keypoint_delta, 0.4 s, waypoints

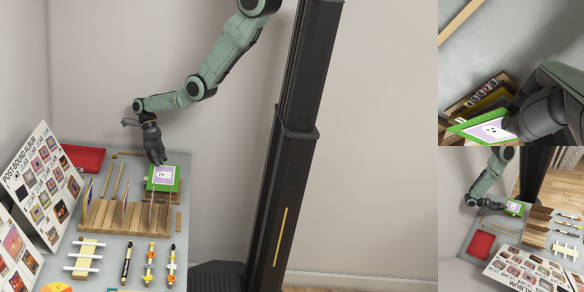R -126 996 1717, 37 21 -91, 20 93 30, 0, tips 19 49 148, 22 65 150, 9 54 76, -13 52 68. Base. Camera 1071, 6 46 89, 99 -12 0

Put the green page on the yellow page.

R500507499499495499501504501t509529487i505472486m500500500r500500500 B500500500
